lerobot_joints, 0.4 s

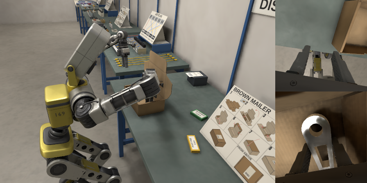R joints 115 14 -113 88 -64 76 -113, 447 -23 31, 0 0 -100, 0 -100 0, 40. L joints 104 62 -69 96 -66 112 -136, 402 284 182, 0 -26 -97, -1 -97 26, 44. Torso joints 230. Base. Camera -36 -1000 724, 34 81 -48, 93 -38 1
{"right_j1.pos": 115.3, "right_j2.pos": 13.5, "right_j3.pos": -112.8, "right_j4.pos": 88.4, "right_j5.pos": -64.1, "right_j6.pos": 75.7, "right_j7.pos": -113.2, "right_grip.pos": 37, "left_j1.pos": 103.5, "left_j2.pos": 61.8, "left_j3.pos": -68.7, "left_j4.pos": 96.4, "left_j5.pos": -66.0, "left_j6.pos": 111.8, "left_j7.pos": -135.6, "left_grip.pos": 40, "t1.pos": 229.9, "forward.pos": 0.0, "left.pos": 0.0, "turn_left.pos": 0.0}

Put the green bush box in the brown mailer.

{"right_j1.pos": 114.0, "right_j2.pos": 13.4, "right_j3.pos": -113.4, "right_j4.pos": 88.7, "right_j5.pos": -65.2, "right_j6.pos": 74.5, "right_j7.pos": -112.9, "right_grip.pos": 50, "left_j1.pos": 103.5, "left_j2.pos": 61.8, "left_j3.pos": -68.7, "left_j4.pos": 96.4, "left_j5.pos": -66.0, "left_j6.pos": 111.8, "left_j7.pos": -135.6, "left_grip.pos": 40, "t1.pos": 230.0, "forward.pos": 0.1, "left.pos": 0.0, "turn_left.pos": 0.0}
